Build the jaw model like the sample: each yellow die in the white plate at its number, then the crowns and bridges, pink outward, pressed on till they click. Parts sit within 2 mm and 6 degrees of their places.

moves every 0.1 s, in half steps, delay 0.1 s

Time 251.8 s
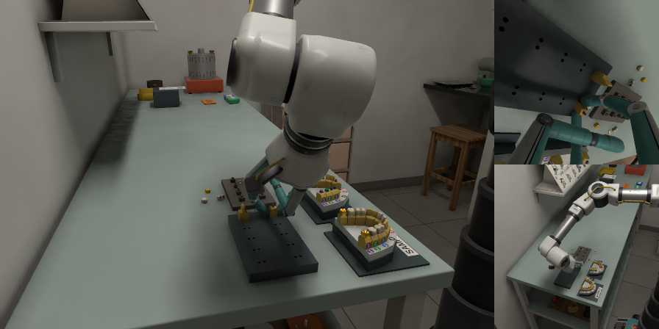C521 R513572375486582556480443579041t500553654i512507700m488507700e526472415

R501488498
R501484498
R503478499
R503472499
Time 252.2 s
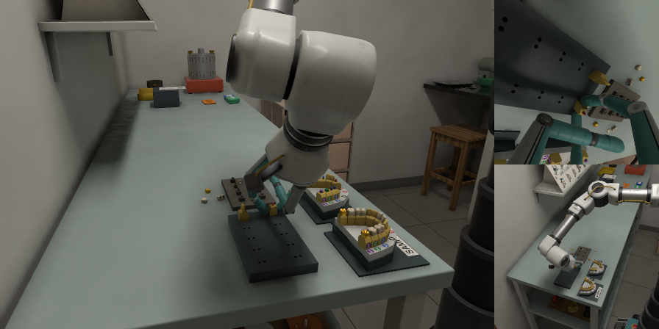C521 R512571375486582556480443579041t500553654i512506700m488507700e526472415

R503466499
hold
R503482499
hold
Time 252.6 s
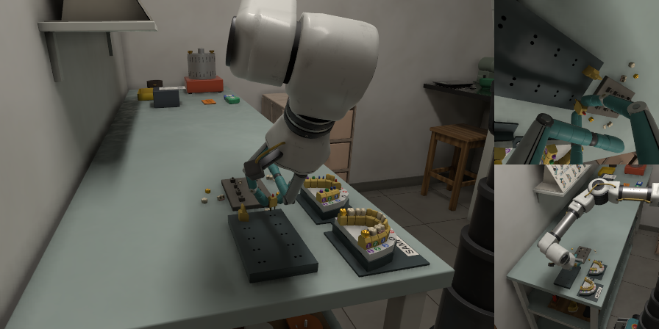C521 R512567376486582555480443580041t500553654i512506700m488507700e525469416

hold
hold
hold
R506490501494510506500
R509484505488520514500
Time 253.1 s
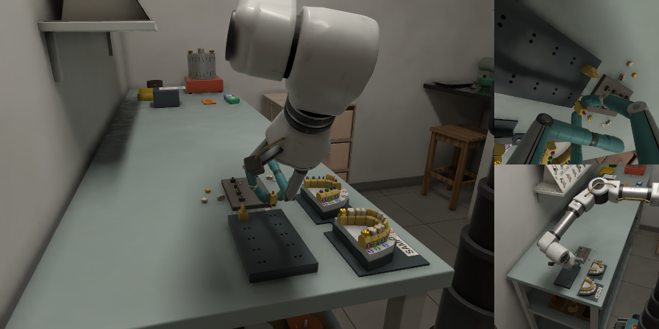C521 R513566376486582556480443579041t500553654i512506700m488507700e525468416

R515478511478538522500
R522478517470554529500e483470566
R529480521461572536500
R534480526455588539500
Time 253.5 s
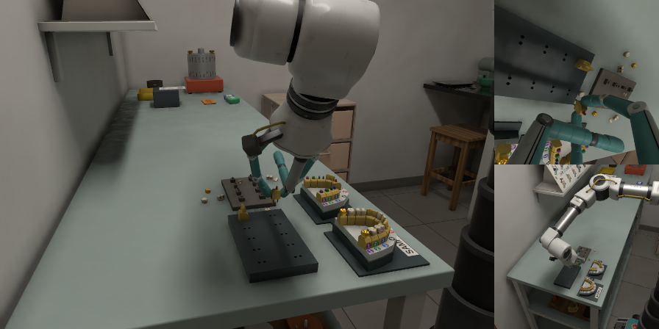C521 R514564377487586550498449586041t500553654i512506700m488507700e523466422

R537482528449600538500
R539484529448606535500
R538486531446610529500
R539488529447612525500
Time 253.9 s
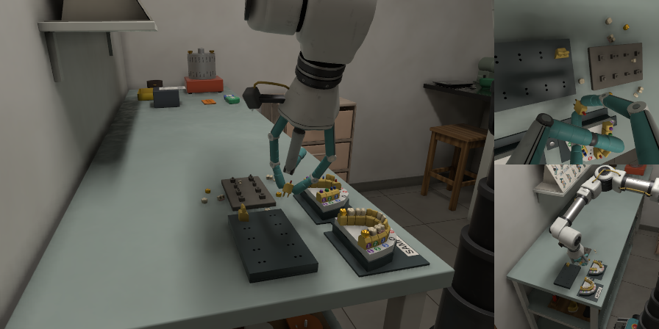C521 R519562380488594533548476585041t500553654i512506700m488507700e521462439

R539490529448614519500
R539492529447616511500
R538494531450616504500
R538494531451618497500e529530639
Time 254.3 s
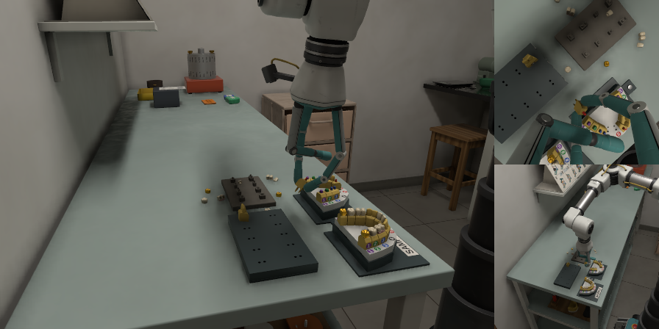C521 R525561383490599511589504545041t500553654i512506700m488507700e521462459

R538496531452616491500e537534636
R539496529452616484500e547534640
R539500529452616479500
R538500531453614473500
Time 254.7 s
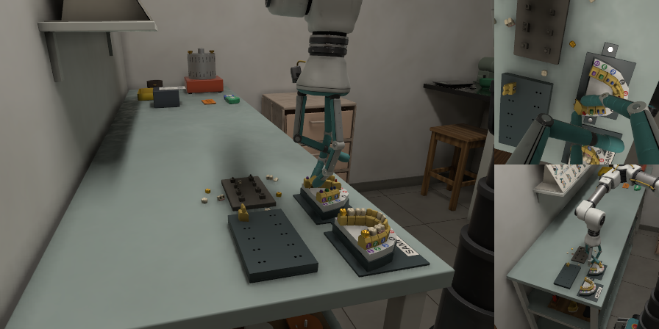C521 R530561387493599490599505484041t500553654i512506700m488507700e526467479

R538500531454612467500
R538502531454610460500
R538504531455610454500e596546626
R539506529457606450500e601538622
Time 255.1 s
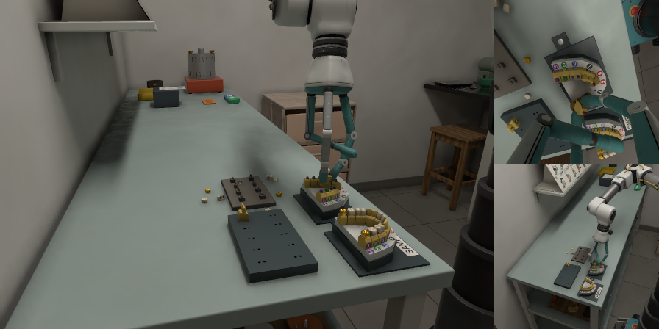C521 R536561390496595468572481433041t500553654i512506700m488507700e536475499

R534506526461594450500
R529506521467580453500
R523508516473562462500
R519510511480544470500
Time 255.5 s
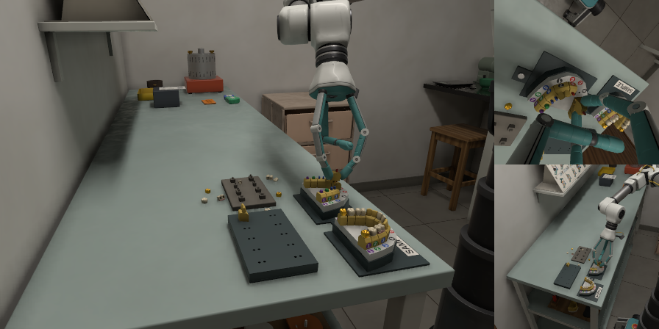C521 R541562393498587450522452415041t500553654i512506700m488507700e550480515

R513506505488526481500
hold
hold
R503500499498502499500
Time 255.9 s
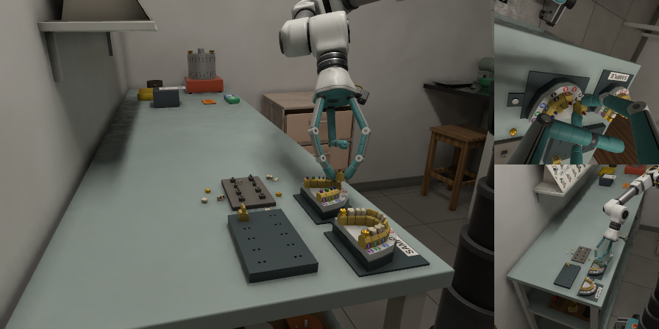C521 R543563394499582443498443418041t500553654i512506700m488507700e556482520

hold
hold
hold
R502498497
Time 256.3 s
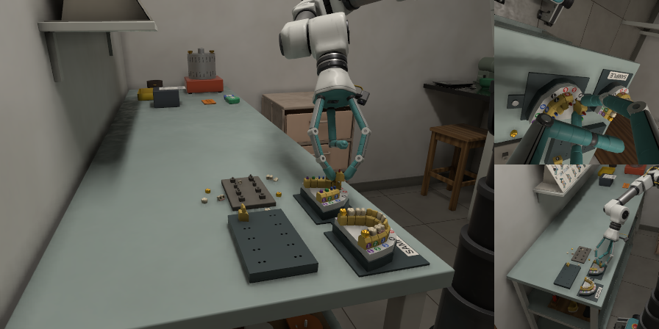C521 R543563395499582443497443418041t500553654i512506700m488507700e557483521

R501500494
R501506494
R503512495
R504516498
R503514499
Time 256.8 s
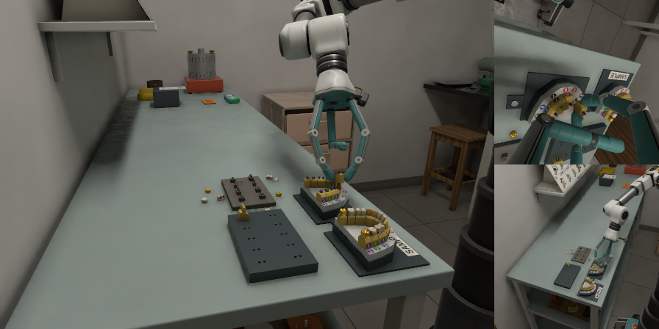C521 R543564394498582443497443418041t500553654i512506700m488507700e557483521

R503512499
R503510499
R503510499
R503510499
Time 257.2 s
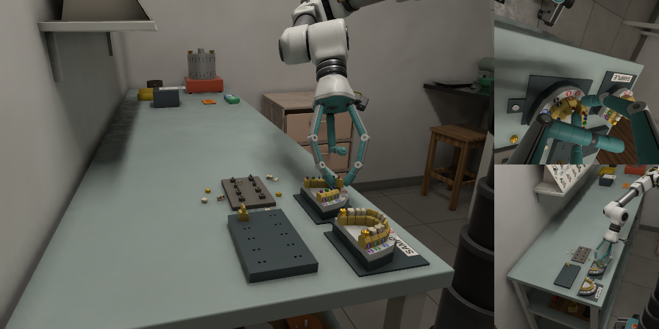C521 R543566394499582443497443418041t500553654i512506700m488507700e557484520

R503510499
R503508499
hold
R504502498
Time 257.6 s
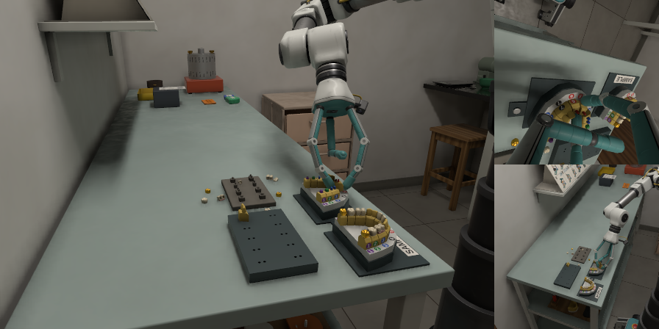C521 R543568394499582443497443418041t500553654i512506700m488507700e557485520

hold
hold
hold
Ri503502500m497502500
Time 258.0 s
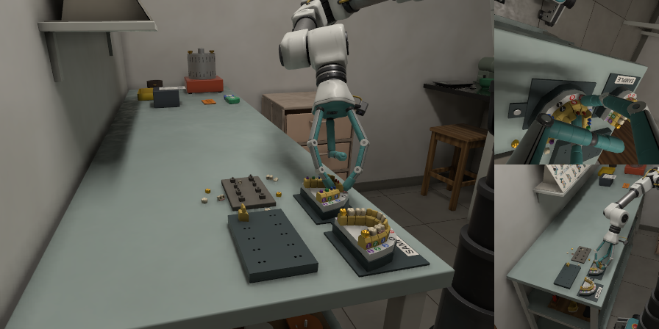C521 R543568394498582443497443418041t500553654i512506700m488507700e557485520

hold
Ri502501499m498501499
Ri503502500m497502500
hold
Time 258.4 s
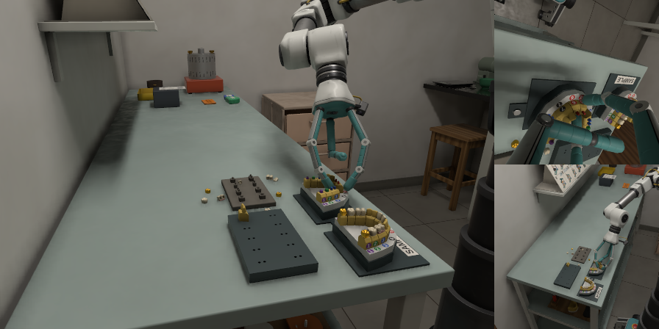C521 R543568394499582443497443418045t500553654i515508700m486508700e557485520

Rm498501500
R501498498i501501500
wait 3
R504494498
R504488498
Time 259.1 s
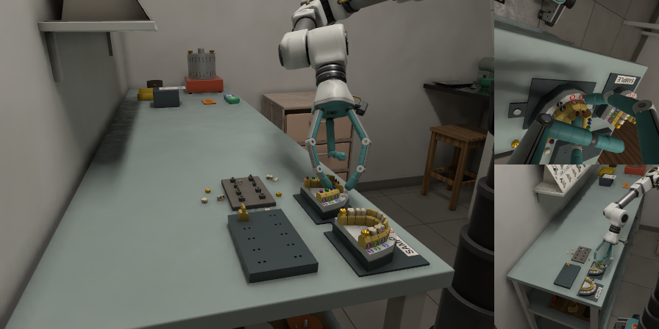C521 R543568394499582443497443418049t500553654i517510700m483509700e557485520

R504482498
R502476497
R501470498
R499468497501498503500e503480506
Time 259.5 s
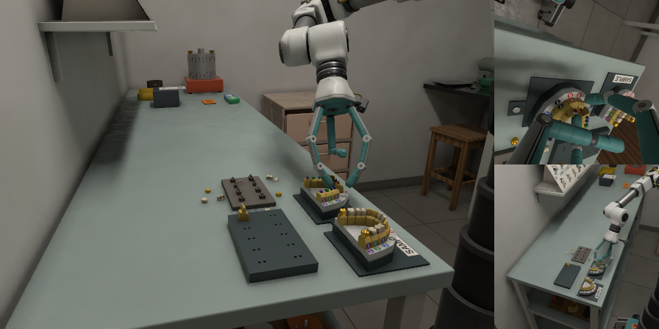C521 R543566394499582443497443418049t500553654i517510700m483509700e557484521

R493470492506484513500
R486474485514464524500
R472478477522438538500
R461484471530420549500
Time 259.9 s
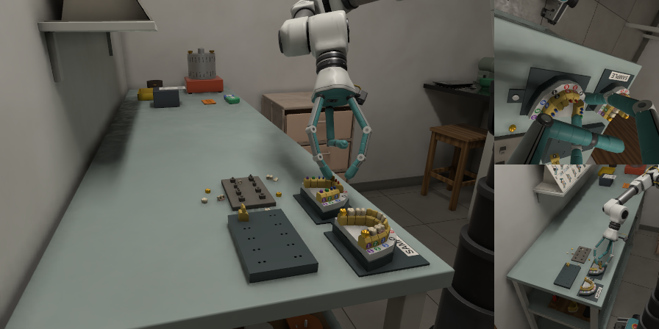C521 R542562394498584445510446416049t500553654i517510700m483509700e552481517

R454488467534404554500e418468418
R452490463536396555500e416464409
R450490462536392550500e420460399
R450492462538388547500e425458397
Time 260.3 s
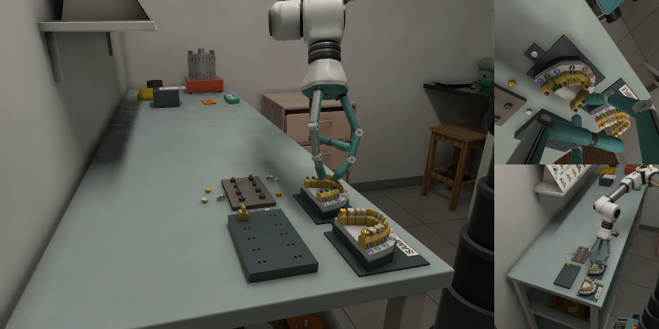C521 R536561390498590457555466424049t500553654i517510700m483509700e543478508

R449492464539386541500e431458394
R449494464539384536500e439460394
R447496463538382531500e447466391
R448496461538380526500e453466393
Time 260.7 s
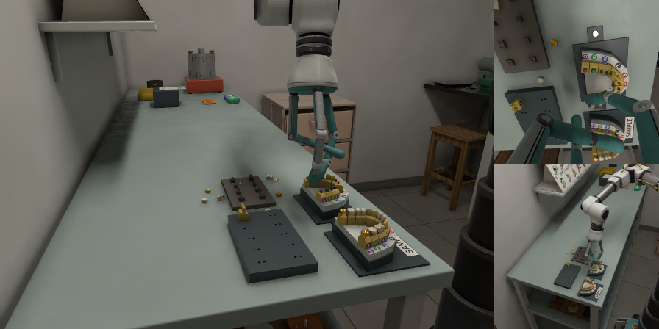C521 R527560386497597475594494466049t500553654i517510700m483509700e531471491

R450498462539380520500e459470387
R449498464539378516500e465470388
R449500464539378508500
R449502464539378504500
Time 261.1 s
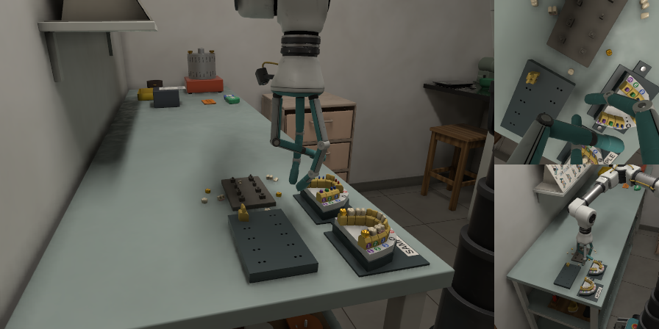C521 R519561382495600492596507529049t500553654i517510700m483509700e524467473

R450504462540378498500
R450504462541378493500
R450506462542380487500
R451510465540382482500
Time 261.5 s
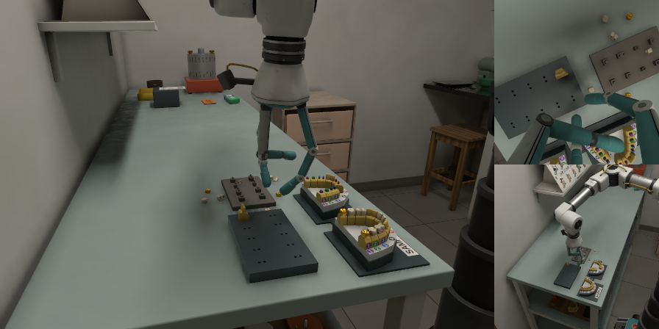C521 R511561378494599511559495581049t500553654i517510700m483509700e521464455

R454512467537394480500
R461514471532408479500
R472514477526428483500
R479516484518446485500
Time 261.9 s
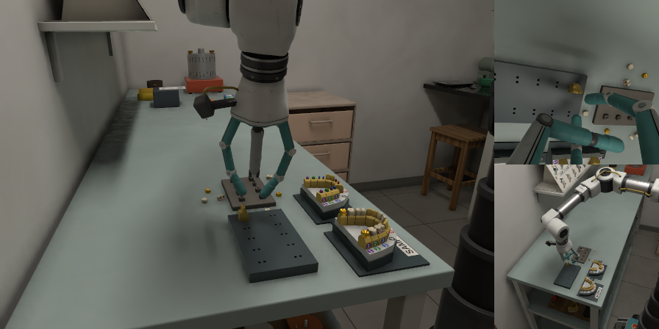C521 R503563374494596527504473596049t500553654i517510700m483509700e521465438

R490512490
R496508495505484496500
hold
hold
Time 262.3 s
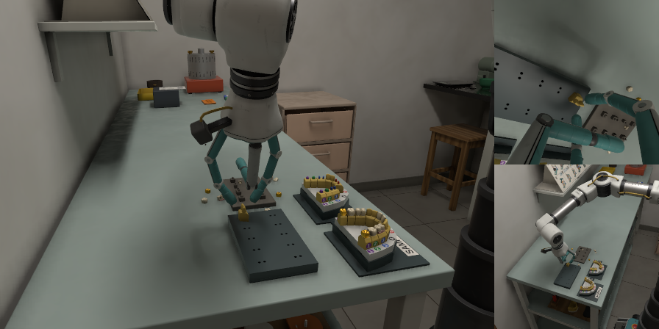C521 R500565372493594533480466592049t500553654i517510700m483509700e521467431

hold
hold
R501510498500498500500
R500520500
R500528500
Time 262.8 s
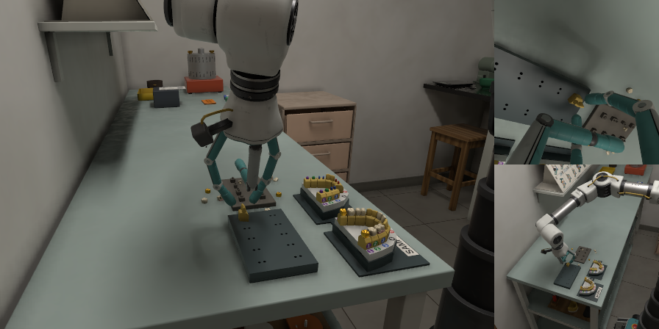C521 R500566372493594533479466592049t500553654i517510700m483509700e521467431

R501528498
R503522499
R504516498
hold
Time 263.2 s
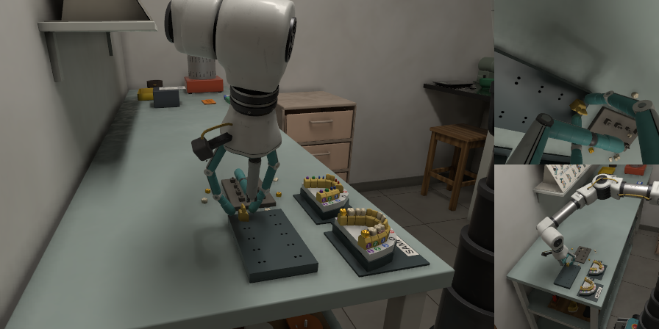C521 R500570373493594533479466592049t500553654i517510700m483509700e521470430

R503504499
hold
hold
hold
Ri497498500m503499500
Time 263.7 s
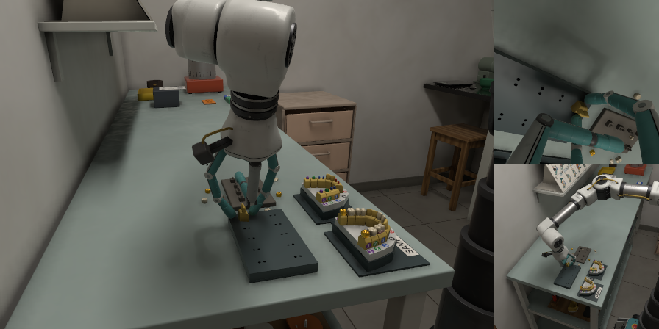C521 R500571373493594533479466592049t500553654i517510700m483509700e522471430

hold
Ri497498500m503498500
Ri496498500m503498500
Ri496498500m503498500
Ri496498500m504498500
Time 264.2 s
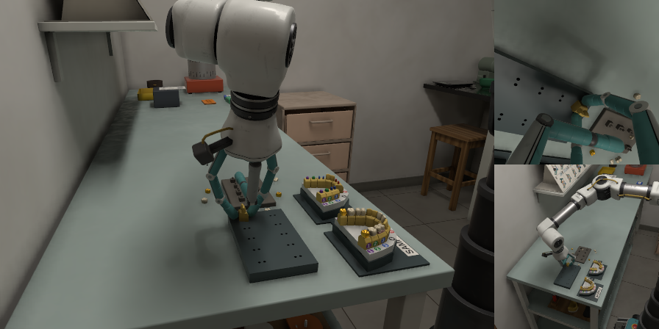C521 R500571373493594533479466592043t500553654i513507700m487507700e522471430

Ri495498499
Ri494498498m505498499
Ri493498498m506498498
Rm507498498
hold
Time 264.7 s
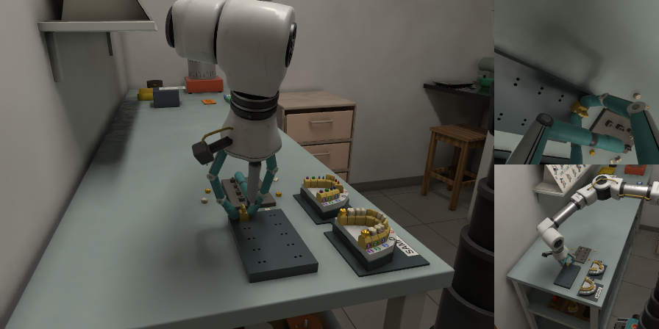C521 R500571373493594533479466592041t500553654i512506700m488506700e522471430

Ri493499498m507499498
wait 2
R502498497
hold
R502496497
R504494498
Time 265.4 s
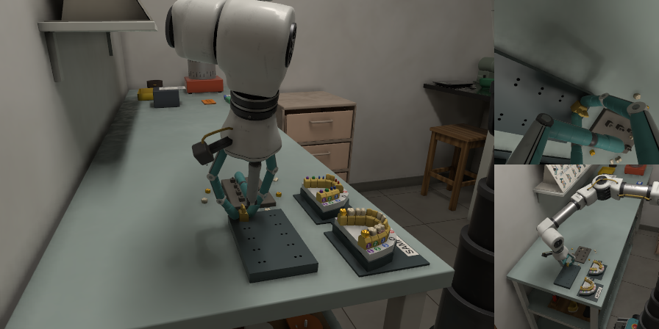C521 R500571373493594533479466592041t500553654i512507700m488507700e522471430

R503490499
R503486499
R503482499
R503478499
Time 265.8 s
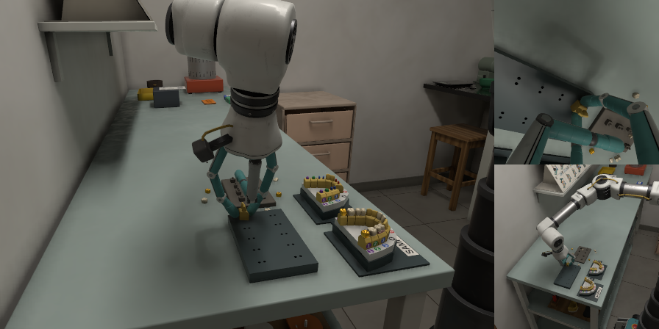C521 R500570373492594533479466592041t500553654i512506700m488507700e522470430

R503472499
R501468498
R501474498
hold
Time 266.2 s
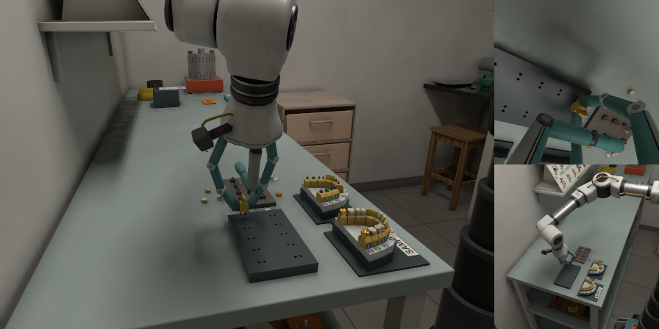C521 R500566373493594533479466592041t500553654i512506700m488507700e521468431

hold
hold
hold
R509480500502502501500
R518464505500508500500
